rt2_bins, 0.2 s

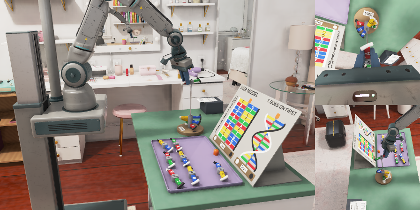R 566 28 1016, 28 14 -95, -45 89 0, 13. Base. Camera 259 -1268 1319, 12 95 -30, 99 -13 -2

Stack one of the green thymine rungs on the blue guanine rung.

0 128 128 114 128 128 128 255 128 128 128
